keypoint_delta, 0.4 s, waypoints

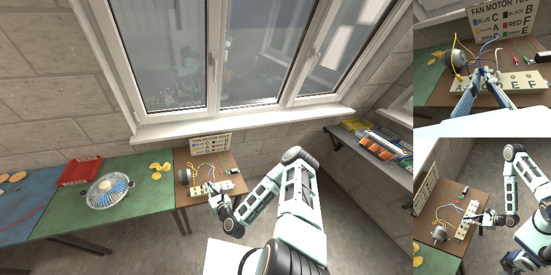R 13 749 390, -33 42 84, 92 -2 38, 12. Base. Camera 1578, 0 68 73, 100 0 0

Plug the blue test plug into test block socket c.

R500509500511500504489501496 B500500500
